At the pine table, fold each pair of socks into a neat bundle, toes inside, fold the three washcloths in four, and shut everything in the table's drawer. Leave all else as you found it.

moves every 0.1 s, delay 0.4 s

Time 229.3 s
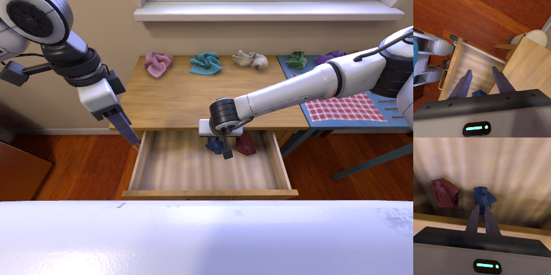C558 R510626327501594534400501500016e578531303 L445584306500600497444503583061e379533277 E500558

hold
hold
hold
hold
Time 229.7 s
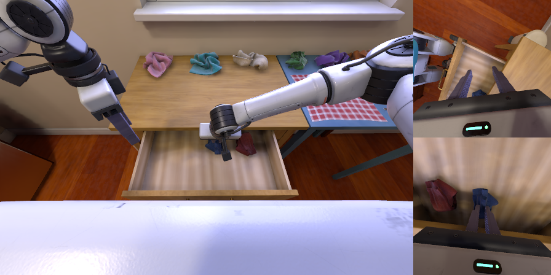C558 R510632328500594534400500500016e577535303 L445584306500600497444503583061e379533277 E500558

hold
R500502501
R500504501
R500505500
R499505500
R499505500
R500505500
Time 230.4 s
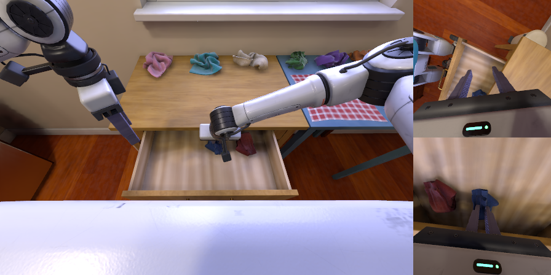C558 R510633328500594534400500500016e576536303 L445584306500600497444503583061e379533277 E500558

R500505500
R500505500
R500505500
R500505500
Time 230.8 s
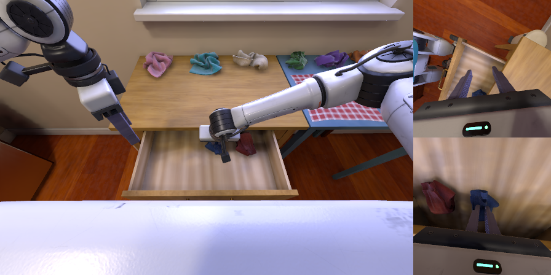C558 R510635329501594534400500500016e576537303 L445584306500600497444503583061e379533277 E500558

R500505500
R500506500500500501500
hold
R500500500
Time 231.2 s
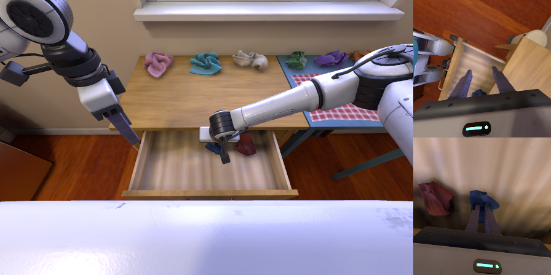C558 R510637329500594534400500500016e575538303 L445584306500600497444503583061e379533277 E500558

R500500500
R501501500500500499500
hold
R500502500
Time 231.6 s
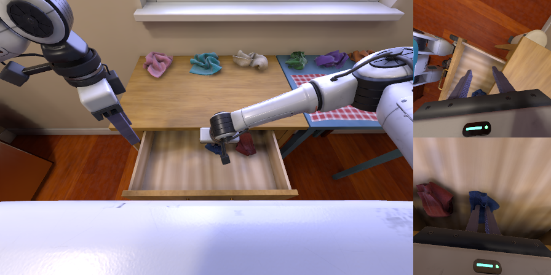C558 R509638329499594535400499500016e576539303 L445584306500600497444503583061e379533277 E500558

R500502500
R501500499
R501494497
R501486494
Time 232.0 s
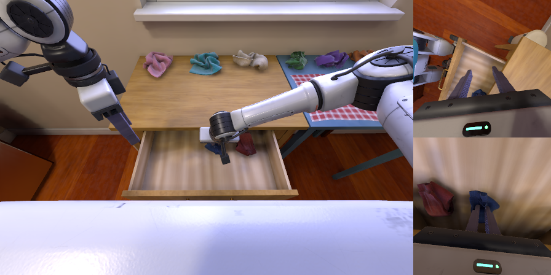C558 R510638329500594535400500500016e576539303 L445584306500600497444503583061e379533277 E500558

R500479493
R500476493
R501474493
R501471494499501500512
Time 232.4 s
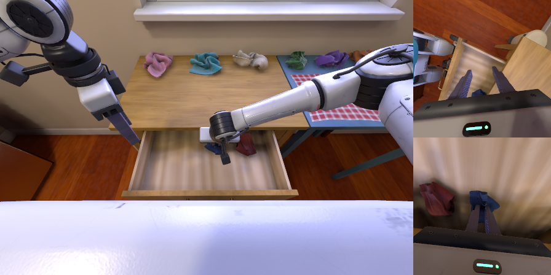C558 R510636328500594535400500500016e576538303 L445584306500600497444503583061e379533277 E500558

R502468495
R505466496500500500525
R509464497
R512464498500500500534
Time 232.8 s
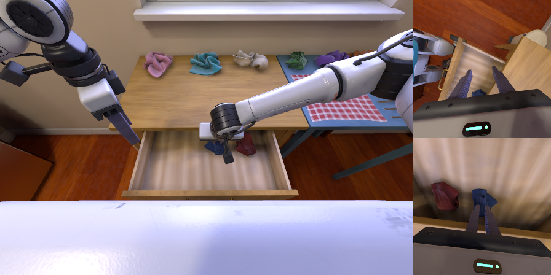C558 R510625324500594535400500500016e578532302 L445584306500600497444503583061e379533277 E500558

R514468499499500500500
R515471501
R517474503498500499500
R520476504498500499500
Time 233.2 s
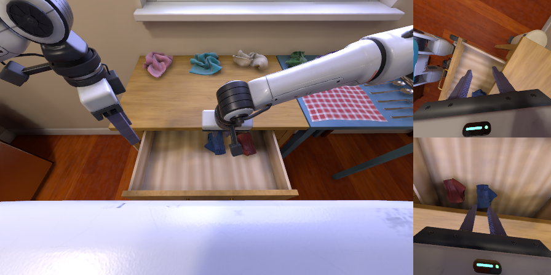C558 R513609323500594535400499501043e583523301 L445584306500600497444503583061e379533277 E500558

R523478508498500500500
R526479511498500500500
R527481513498500500500e521493484
R528484514498500500500e520494484
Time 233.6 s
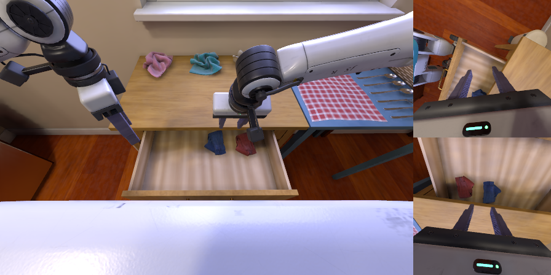C558 R520597323500595533400500500050e592515296 L445584306500600497444503583061e379533277 E500558

R529486515498501499500
R529488516498501499500
R528491517498500500500
R526493516
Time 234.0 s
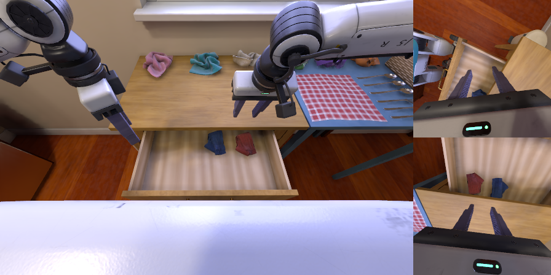C558 R531588328499595530400499500050e602512289 L445584306500600497444503583061e379533277 E500558

R524494514499500500500
R520496512
R512498507
hold
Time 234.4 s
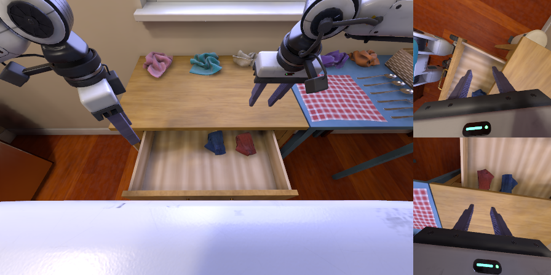C558 R544583335499596527400499500050e610512283 L445584306500600497444503583061e379533277 E500558

R500500501
hold
R500500500
B501500500
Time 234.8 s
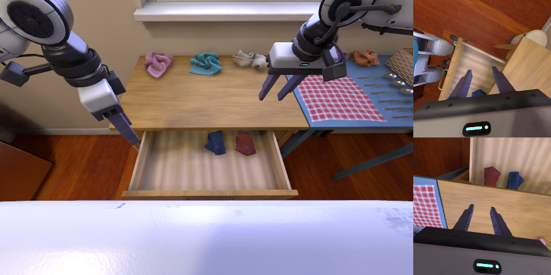C558 R551581339499597526400499500050e613513279 L445584306500600497444503583061e379533277 E500558

B502500500
B504500500
B506500500
B507500500
B508500500
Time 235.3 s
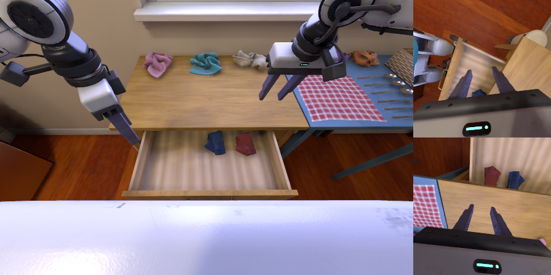C558 R551581339500597526400499500050e613513280 L445584306500600497444503583061e379533277 E500558

B509500500
B509500500
B510500500
B510500500
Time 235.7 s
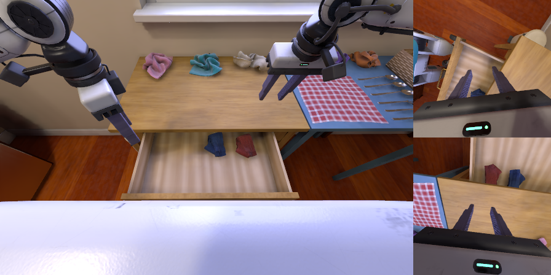C558 R551581339500597526400499500050e613513279 L445584306500600497444503583061e379533277 E500558

B510500500
B509500500
B508500500
B508500500
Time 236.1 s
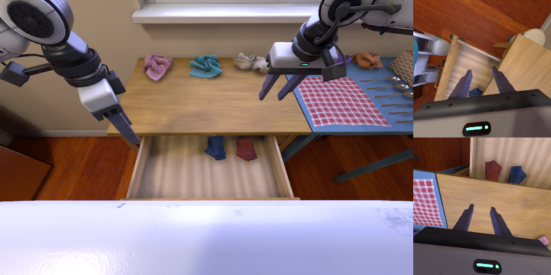C558 R551581339500597526400499500050e613513280 L445584306500600497444503583061e379533277 E500558

B507500500
B505500500
B503500500
hold
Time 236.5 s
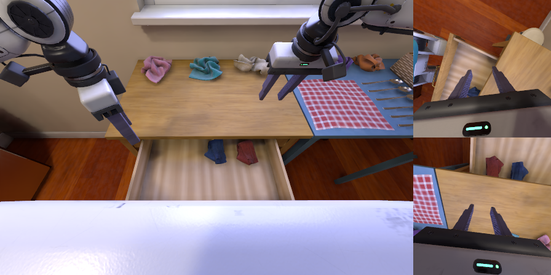C558 R551581339500597526400499500050e613513279 L445584306500600497444503583061e379533277 E500558

hold
B501500500
hold
B502500500
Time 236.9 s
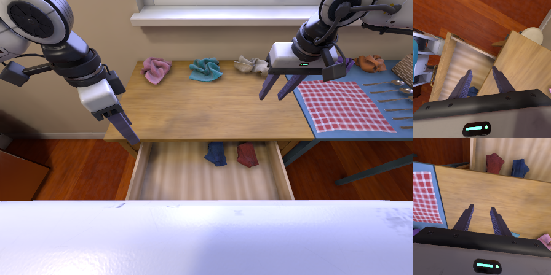C558 R551581339500597526400499500050e613513279 L445584306500600497444503583061e379533277 E500558

B503500500
B503500500
B504500500
B504500500
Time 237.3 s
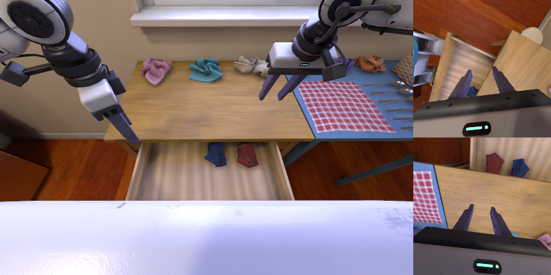C558 R551581339500597526400499500050e613513279 L445584306500600497444503583061e379533277 E500558

B504500500
B505500500
B505500500
B505500500
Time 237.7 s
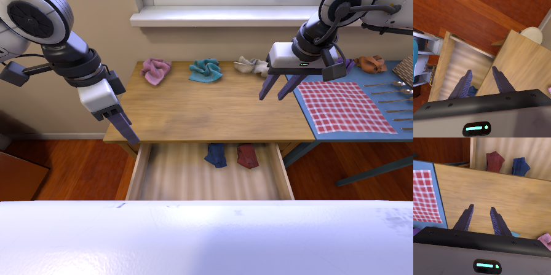C558 R551581339500597526400499500050e613513280 L445584306500600497444503583061e379533277 E500558

B505500500
B505500500
B505500500
B505500500
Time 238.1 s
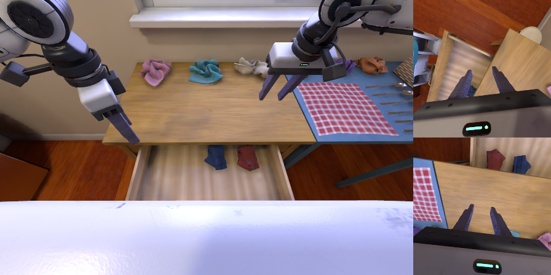C558 R551581339500597526400499500050e613513279 L445584306500600497444503583061e379533277 E500558

B505500500
B504500500
B504500500
B503500500
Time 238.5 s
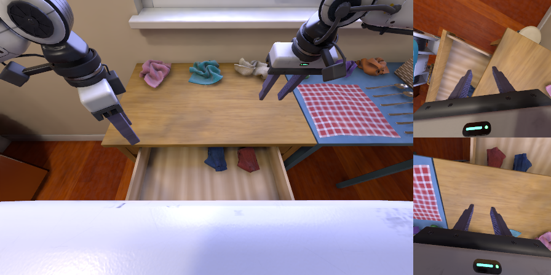C558 R551581339500597526400499500050e613513280 L445584306500600497444503583061e379533277 E500558

B503500500
hold
B502500500
hold
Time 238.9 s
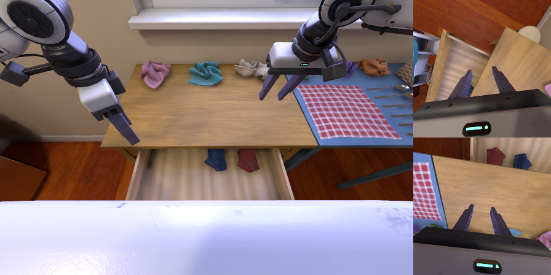C558 R551581339500597526400499500050e613513280 L445584306500600497444503583061e379533277 E500558

hold
hold
hold
B495500500
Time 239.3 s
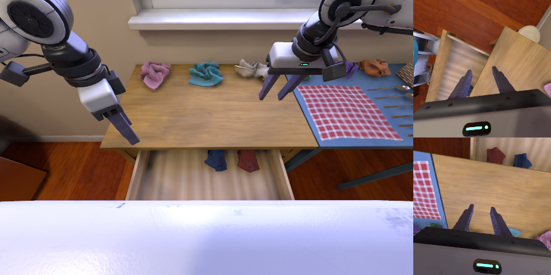C558 R551581339500597526400499500050e613513280 L445584306500600497444503583061e379533277 E500558

B486500500
B481500500
B485500500
hold
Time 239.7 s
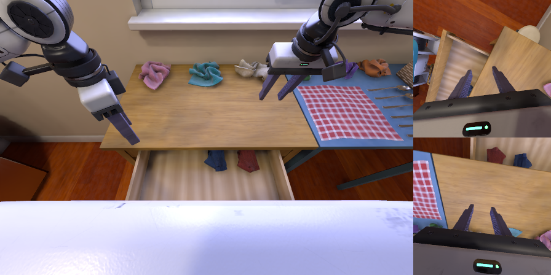C558 R551581339500597526400499500050e613513280 L445585306500600497444503583061e379533277 E500558

hold
hold
hold
hold
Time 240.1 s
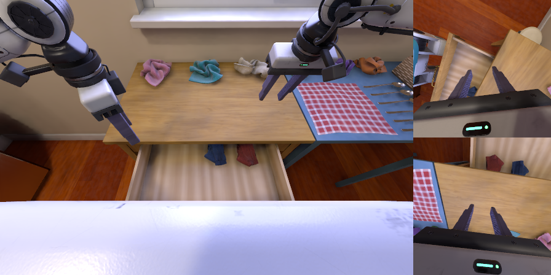C558 R551581339500596526400500500050e613513280 L445584307500600497444503583061e379533278 E500558

hold
L502500511502497499500
L505500521504495498500
L506501527506494498500
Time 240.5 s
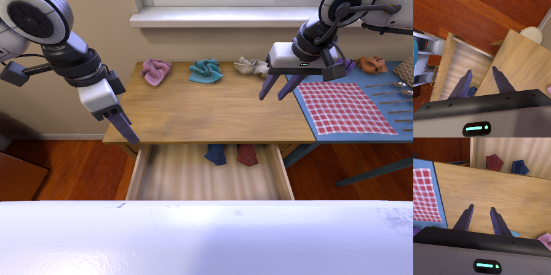C558 R551581339500597526400499500050e613513280 L445584306500600497444503583061e379533277 E500558

L507501531507492498500
L508501535508491497500
L510502538508491496500
L511503540509490496500
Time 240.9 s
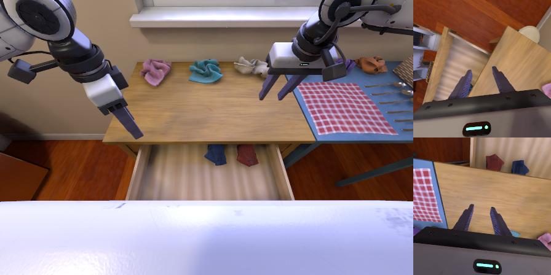C558 R551581339500597526400500500050e613513280 L446585312502600501440501580061e380533278 E500558

L511503541510490497500
L513503543510489496500e512502511
L514504544510489496500e512500511
L514505544511489496500e513504511
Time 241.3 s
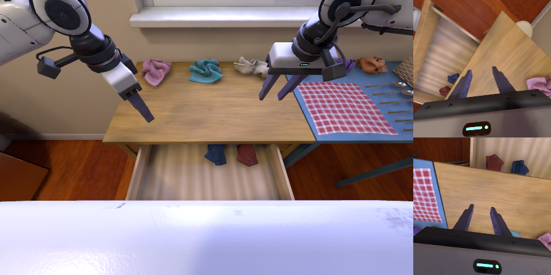C558 R551581339500597526400500500050e613513280 L450585328506599512430496571061e383534282 E500558

L514504545511488496496
L515504545510489495500
L517506544509491494492
L518507542508493494500
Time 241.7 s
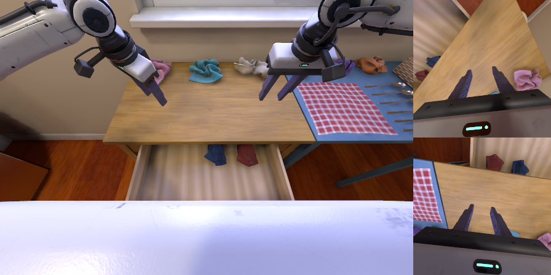C558 R551581339500597526400500500050e613513280 L456587347508596528419490557061e388535287 E500558

L518508541508493494497
L518509540508493494500
L518510538508494494497e520507509
L518510535507494494500
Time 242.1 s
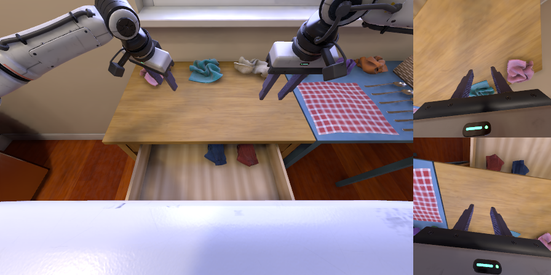C558 R551581339500597526400500500050e613513279 L463589367510590541410490542053e397538293 E500558

L518509533507494495497
L517509530507494495500
L515509527506495495500
L513508524505496496500
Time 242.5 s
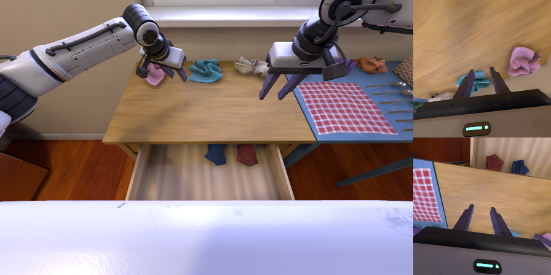C558 R551581339500597526400500500050e613513279 L471594384513585552406494532047e406542297 E500558

L512506520504496497500
L507504511503498498500
L502501503502500499497
L499500500501500500497
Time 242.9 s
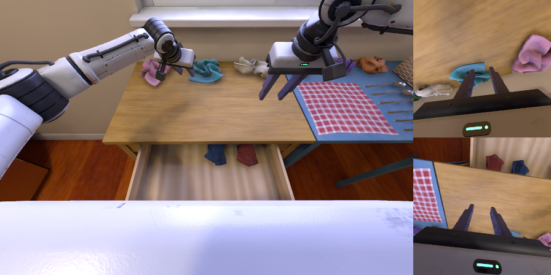C558 R551581339500597526400500500050e613513280 L477598397514579560403499524044e417546301 E500558

hold
hold
L501500500500500500497
hold
